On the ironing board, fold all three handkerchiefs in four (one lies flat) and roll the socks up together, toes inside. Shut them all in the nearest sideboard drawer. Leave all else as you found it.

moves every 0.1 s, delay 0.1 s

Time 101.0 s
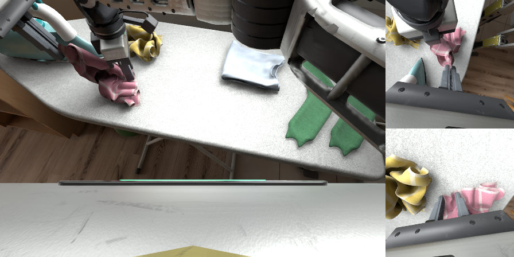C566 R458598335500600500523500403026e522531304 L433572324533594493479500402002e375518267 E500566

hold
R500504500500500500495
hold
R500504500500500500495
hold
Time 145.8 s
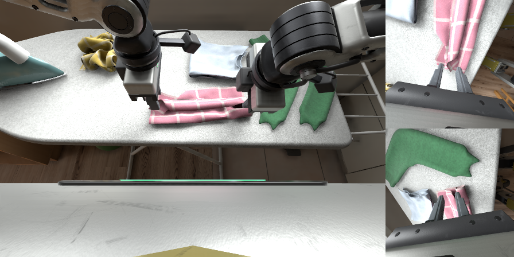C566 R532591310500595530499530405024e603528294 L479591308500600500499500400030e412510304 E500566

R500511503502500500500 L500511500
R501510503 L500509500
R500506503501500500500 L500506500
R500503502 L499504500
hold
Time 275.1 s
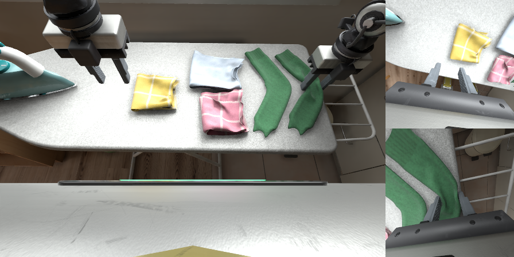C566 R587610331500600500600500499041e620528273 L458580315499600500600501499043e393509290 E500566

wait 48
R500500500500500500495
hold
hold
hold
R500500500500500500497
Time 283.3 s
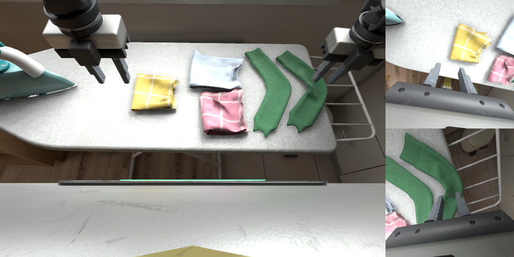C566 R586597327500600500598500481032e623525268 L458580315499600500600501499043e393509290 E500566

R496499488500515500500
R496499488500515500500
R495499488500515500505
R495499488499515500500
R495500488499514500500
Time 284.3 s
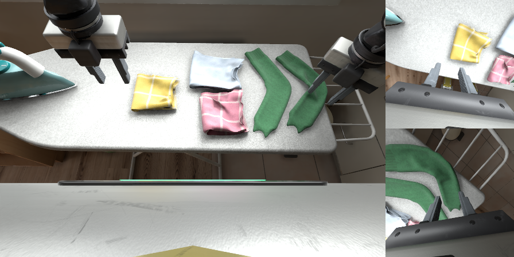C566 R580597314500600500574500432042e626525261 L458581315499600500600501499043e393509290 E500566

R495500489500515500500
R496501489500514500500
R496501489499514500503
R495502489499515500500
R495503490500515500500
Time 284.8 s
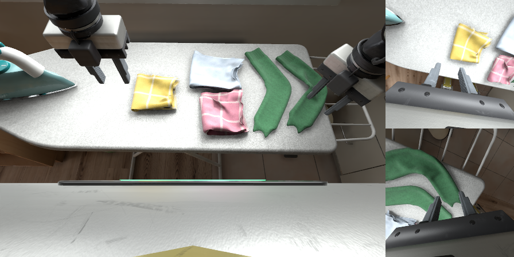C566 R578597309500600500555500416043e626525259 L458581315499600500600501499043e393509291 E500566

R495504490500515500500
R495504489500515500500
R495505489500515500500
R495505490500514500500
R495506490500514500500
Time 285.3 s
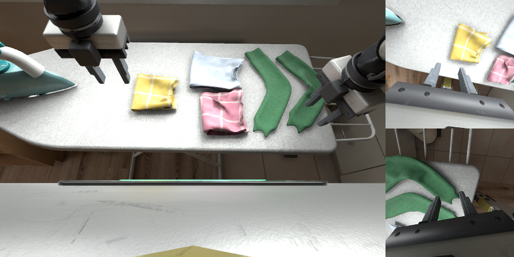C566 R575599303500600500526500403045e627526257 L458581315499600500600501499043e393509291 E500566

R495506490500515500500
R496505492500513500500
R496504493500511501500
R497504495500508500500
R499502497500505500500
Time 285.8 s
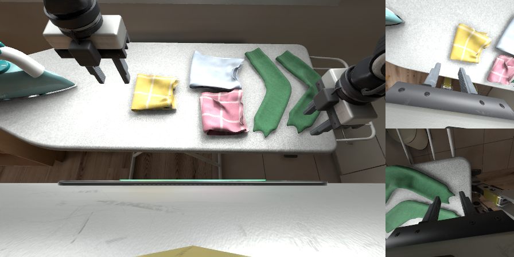C566 R573602298500600500503500400045e627527256 L458581315499600500600501499043e393509290 E500566

R499501498
hold
R500500500500500500500
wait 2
R500501501
hold
R499502502
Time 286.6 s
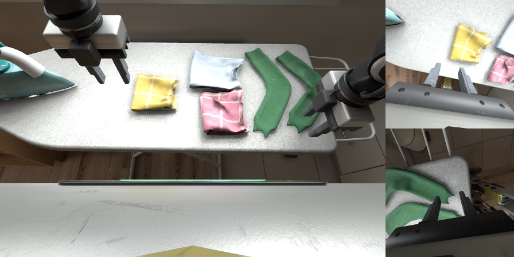C566 R572603298500600500500500400045e627527256 L458581315499600500600501499043e393509291 E500566

R499504504
R499505504
R499504503
R500504503
R500505503
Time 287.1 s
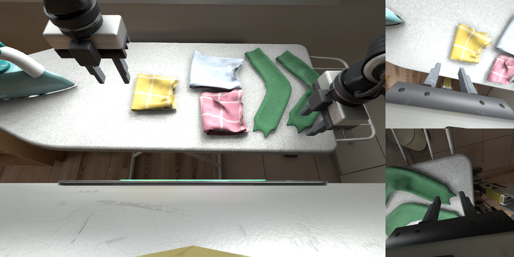C566 R572605299500600500500500400045e627528258 L458581315499600500600501499043e393509290 E500566

R500506502
R500506500
R500506500e499499503
R500506500e499499503
R500505500e498501503
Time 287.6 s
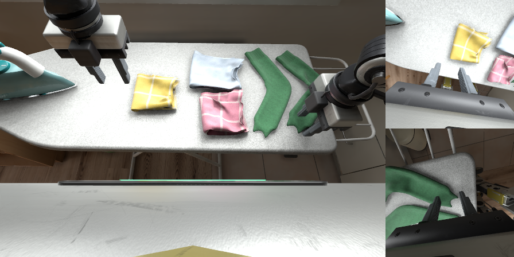C566 R572608300500600499500499400045e626529259 L458581315499600500600501499043e393509291 E500566

R500505500e499501502
R500505500
R500506500
R500506500500500500497
R500500500
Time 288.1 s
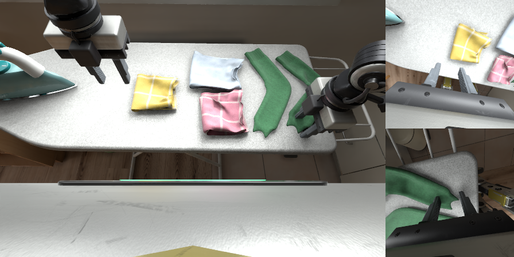C566 R572610300500600500500500400045e626529260 L458581315499600500600501499043e393509291 E500566

hold
hold
hold
hold
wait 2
R500502499
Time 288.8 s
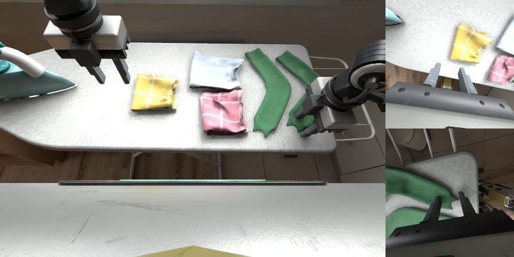C566 R572610300500600500500500400042e626529260 L458581315499600500600501499043e393509291 E500566

R500503499
R500504499
R500504499499500500495
R500504499
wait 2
R500504498499500500495
R500503499
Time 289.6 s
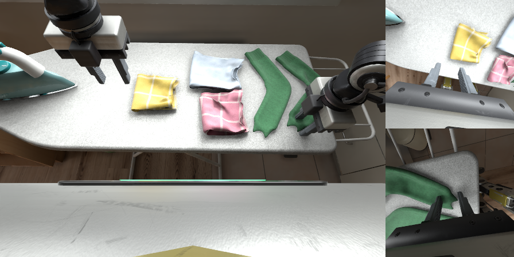C566 R572610301500600501499501400037e626529260 L458581315499600500600501499043e393509291 E500566

R500503499498500500495
R500504500
R500504500499500500495
R500503500
R500503500499500500496
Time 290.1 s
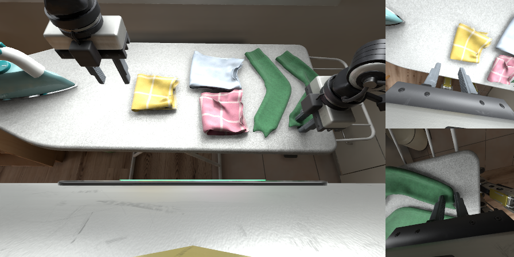C566 R572610301500600501499501400023e626529261 L458581315499600500600501499043e393509291 E500566

hold
R500504500499500500495
R500504501
R501504501499500500496
hold
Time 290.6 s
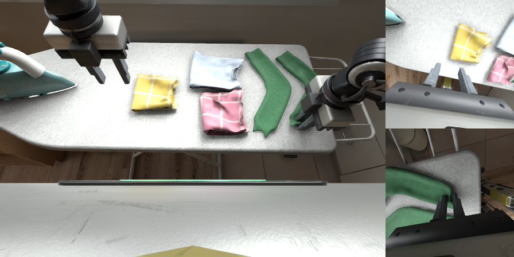C566 R572610302500600500499500400014e626529261 L458581315499600500600501499043e393509291 E500566

R500503501499500500497
hold
R500504501499500500495
hold
R501504502
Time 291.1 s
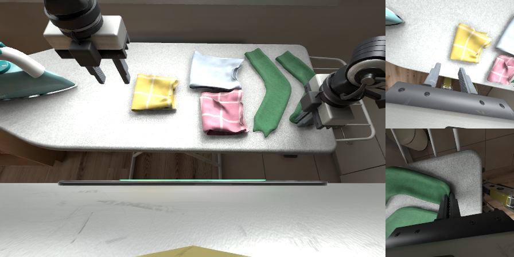C566 R572610303500600500499500400003e625529262 L458581315499600500600501499043e393509291 E500566

hold
R500503503
hold
hold
hold
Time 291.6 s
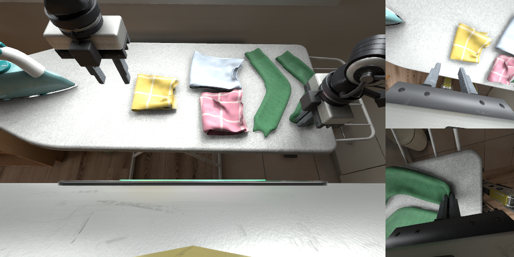C566 R572610303500600499499499400003e625529263 L458581315499600500600501499043e393509291 E500566

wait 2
R501501503
R501499504
R500494505
R500488505
R501484506
R501483508
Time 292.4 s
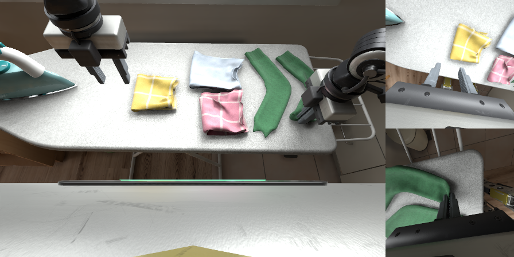C566 R572608304500600499499499400003e625529262 L458581315499600500600501499043e393509290 E500566

R501483509
R501484510
R501484511
R500484512
R500485512
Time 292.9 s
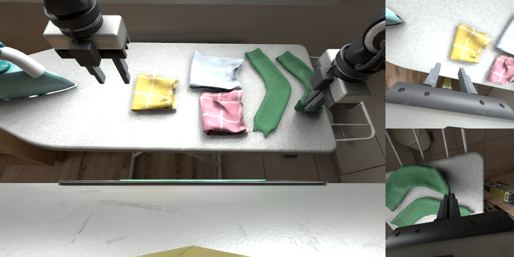C566 R573599309500600499499499400003e625526263 L458581315499600500600501499043e393509291 E500566

R501486513
R501488512
R501489511
R500493508
R500496506
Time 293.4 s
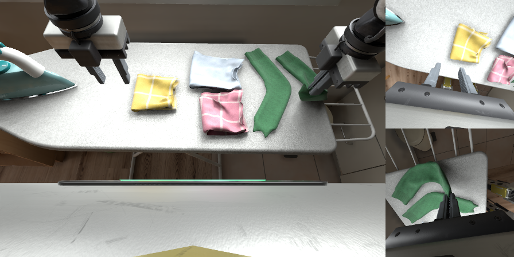C566 R573591316500600499499499400003e624525266 L458581315499600500600501499043e393509291 E500566

R500498503
hold
hold
R500498502
R500495505
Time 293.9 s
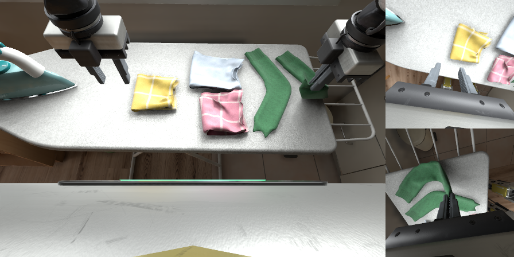C566 R573590317500600499499499400003e623524267 L458581315499600500600501499043e393509291 E500566

R500489510
R500485514
R500481518
R500478520
R500476521e493488512
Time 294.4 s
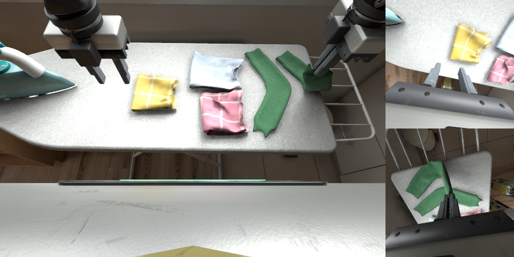C566 R573583324500600499499499400003e622523271 L458581315499600500600501499043e393509291 E500566

R500476520
R500476520
R500476519
R500475519
R499475519
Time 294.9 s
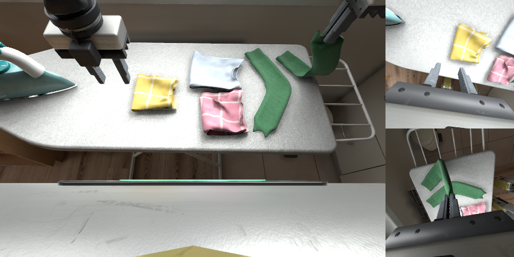C566 R573569335500600499499499400003e617517277 L458581315499600500600501499043e393509291 E500566

R499473519
R499471518
R498470518
R498469518
R497469518
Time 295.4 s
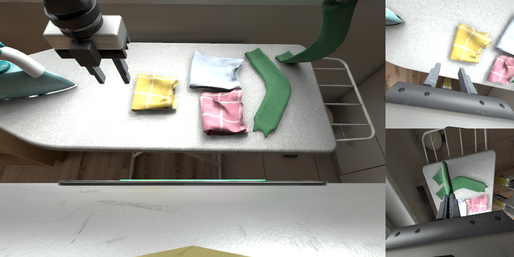C566 R573554345500600499499499400003e611512285 L458581315499600500600501499043e393509291 E500566

R496471517
R495474516
R494478515
R493483514
R491488513
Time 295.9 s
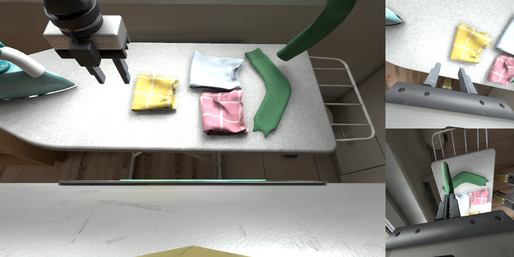C566 R570540354500600499499499400003e602506292 L458581315499600500600501499043e393509291 E500566

R484491512
R477493511
R472496509
R473498507
R480499504
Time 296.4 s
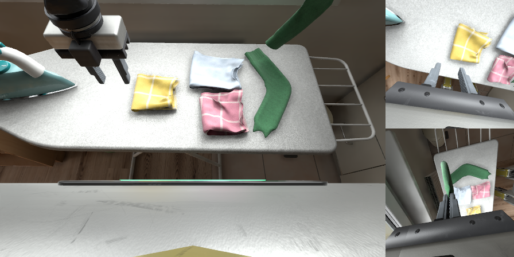C566 R559536359501600499499499400003e592502298 L458581315499600500600501499043e393509291 E500566

R488499503
R494500501
hold
R500500500
R500500500500500501500
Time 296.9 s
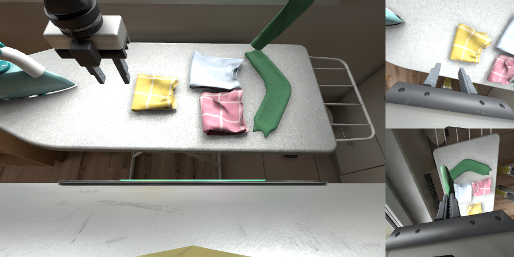C566 R555536361500600499499499400003e588502300 L458581315499600500600501499043e393509291 E500566

R500500500
hold
hold
hold
hold
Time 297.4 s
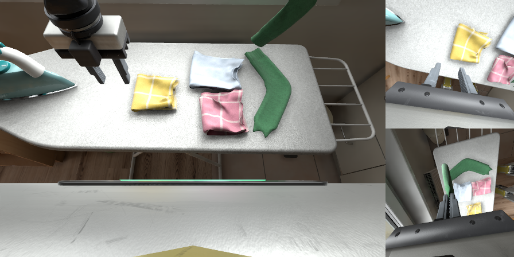C566 R555536361500600499499499400003e588502300 L458581315499600500600501499043e393509291 E500566

hold
hold
hold
hold
hold
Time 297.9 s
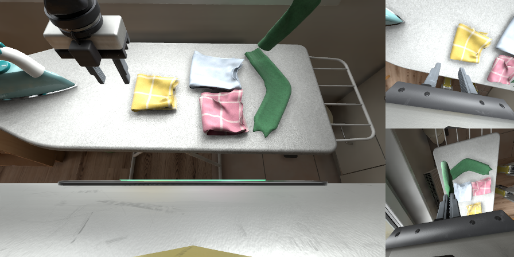C566 R555536361500600499499499400003e588502300 L458581315499600500600501499043e393509291 E500566

hold
hold
hold
hold
hold
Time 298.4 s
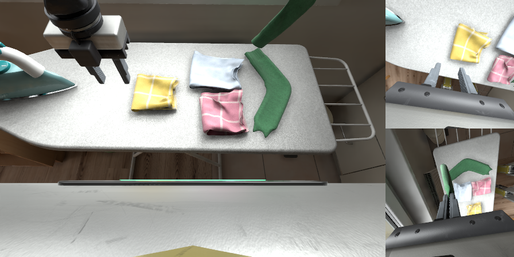C566 R555536361500600499499499400003e588502300 L458581315499600500600501499043e393509291 E500566

hold
hold
hold
hold
hold
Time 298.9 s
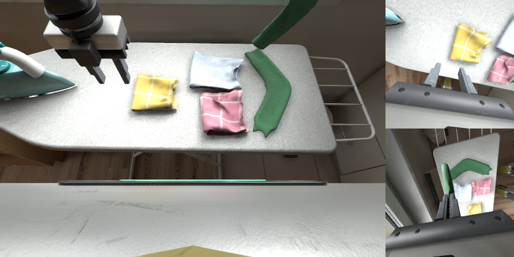C566 R555536361500600499499499400003e588502300 L458581315499600500600501499043e393509291 E500566

hold
hold
hold
hold
hold
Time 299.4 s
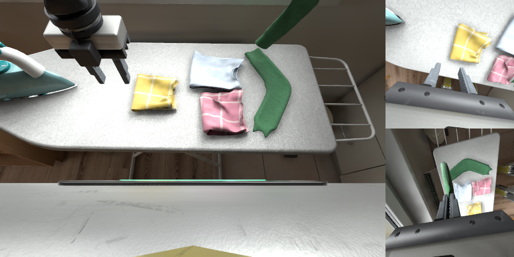C566 R555536361500600499499499400003e588502300 L458581315499600500600501499043e393509291 E500566

hold
hold
hold
hold
hold
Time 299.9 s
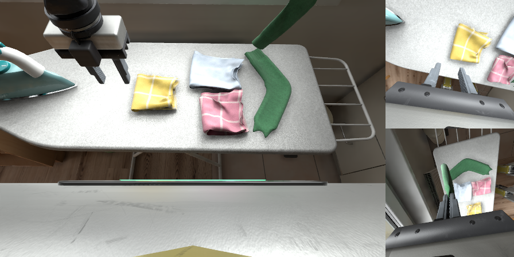C566 R555536361500600499499499400003e588502300 L458581315499600500600501499043e393509291 E500566

hold
hold
hold
hold
hold
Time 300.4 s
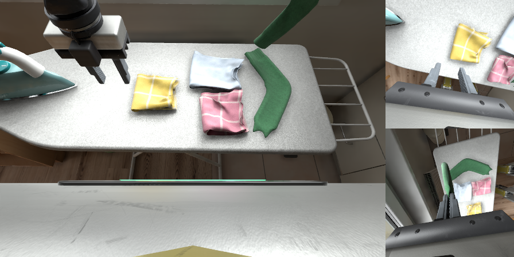C566 R555536361500600499499499400003e588502300 L458581315499600500600501499043e393509291 E500566

hold
hold
hold
hold
hold
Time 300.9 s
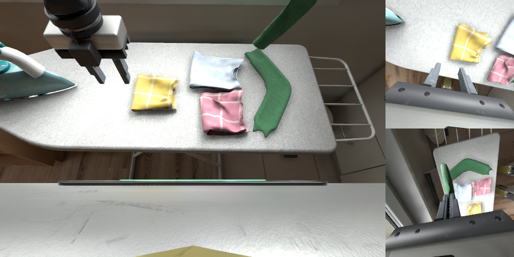C566 R555536361500600499499499400003e588502300 L458581315499600500600501499043e393509291 E500566

hold
hold
hold
hold
hold
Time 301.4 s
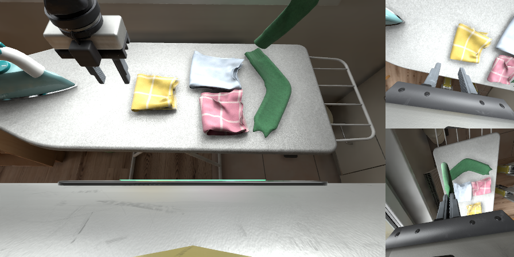C566 R555536361500600499499499400003e588502300 L458581315499600500600501499043e393509291 E500566

hold
hold
hold
R498500504
R495500509
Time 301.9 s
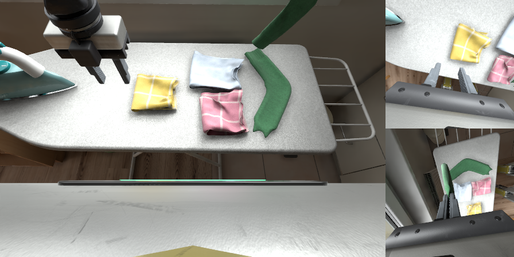C566 R555536361500600499499499400003e588502300 L458581315499600500600501499043e393509291 E500566

R492502514
R489503518
R489505517
R490507513
R493509504
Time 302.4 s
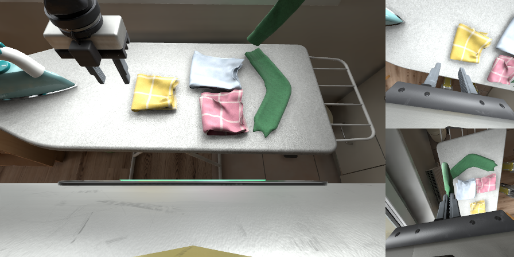C566 R550537368500600499499499400003e578502305 L458581315499600500600501499043e393509290 E500566

R496511496
R499515489
R500517484e523504493
R500516482
R500514482
